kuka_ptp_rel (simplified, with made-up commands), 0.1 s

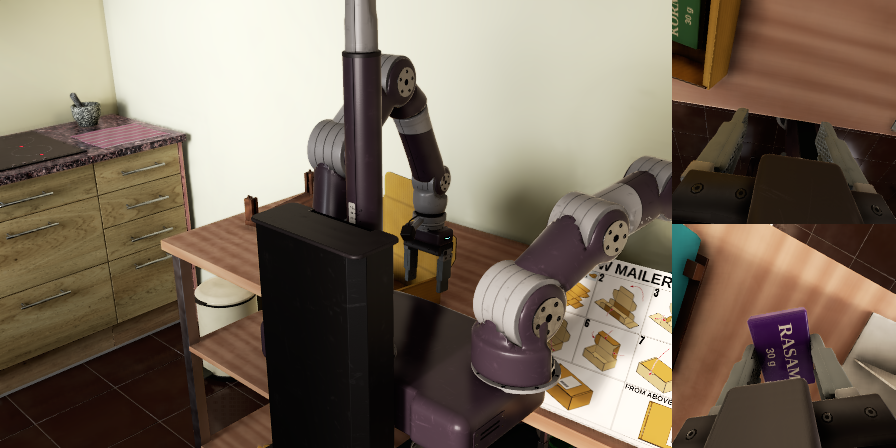R joints 11 58 9 57 -13 47 50, 621 -336 110, 14 -19 -97, -80 -60 1, 55. L joints 6 7 33 113 0 30 -6, 350 220 143, -6 0 -100, 0 -100 0, 76. Torso joints 765. Base. Camera -789 -717 845, 64 68 -36, 72 -69 -3

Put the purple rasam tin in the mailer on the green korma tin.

R: PTP_REL {A1 -0.22, A2 -0.16, A3 0.06, A4 0.13, A5 -0.20, A6 0.01, A7 0.34}
R: GRIP(49.1)
L: PTP_REL {A1 0.41, A2 0.10, A3 0.02, A4 -0.07, A5 0.17, A6 -0.04, A7 -0.55}
SET_base({forward 0.0, left 5.9, turn_left 0.00})
